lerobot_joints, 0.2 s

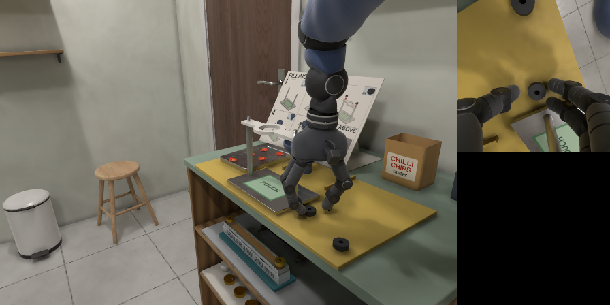R joints 101 47 -122 92 -63 8 7, 812 -381 45, 2 6 -100, -61 79 4, 39, tips 0 -31 177, 15 30 178, -15 30 178. Torso joints 726. Base. Camera 232 -606 386, 74 58 -34, 60 -80 -5
{"j1.pos": 101.4, "j2.pos": 46.9, "j3.pos": -121.8, "j4.pos": 92.5, "j5.pos": -63.0, "j6.pos": 8.1, "j7.pos": 7.5, "grip.pos": 25, "thumb_x.pos": 0.0, "thumb_y.pos": -31.4, "thumb_z.pos": 176.6, "index_x.pos": 15.2, "index_y.pos": 29.8, "index_z.pos": 177.8, "middle_x.pos": -15.2, "middle_y.pos": 29.9, "middle_z.pos": 178.0, "t1.pos": 725.8, "forward.pos": 0.0, "left.pos": 0.0, "turn_left.pos": 0.0}

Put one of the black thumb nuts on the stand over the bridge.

{"j1.pos": 101.1, "j2.pos": 46.6, "j3.pos": -122.6, "j4.pos": 92.4, "j5.pos": -61.6, "j6.pos": 7.7, "j7.pos": 7.7, "grip.pos": 26, "thumb_x.pos": 0.0, "thumb_y.pos": -31.8, "thumb_z.pos": 176.1, "index_x.pos": 15.2, "index_y.pos": 30.1, "index_z.pos": 177.9, "middle_x.pos": -15.2, "middle_y.pos": 30.3, "middle_z.pos": 178.1, "t1.pos": 726.8, "forward.pos": 0.0, "left.pos": 0.1, "turn_left.pos": 0.0}
